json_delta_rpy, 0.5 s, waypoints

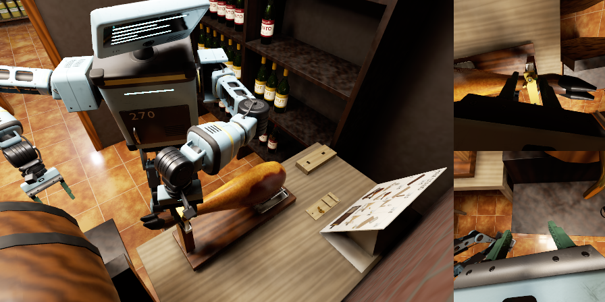R 338 -368 175, 42 32 -85, 61 -79 1, 75. L 545 80 307, 0 1 -100, 1 -100 -1, 44. Base. Camera 944 121 942, -70 14 -70, 19 98 1

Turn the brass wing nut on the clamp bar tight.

{"right": {"position": {"x": 0.0, "y": -0.2, "z": 0.2}}, "left": {"position": {"x": 0.0, "y": 0.0, "z": -0.1}, "rotation": {"roll": -0.1, "pitch": -0.3, "yaw": 55.3}}, "base": {"forward": -0.1, "left": -0.2, "turn_left": 0.0}}
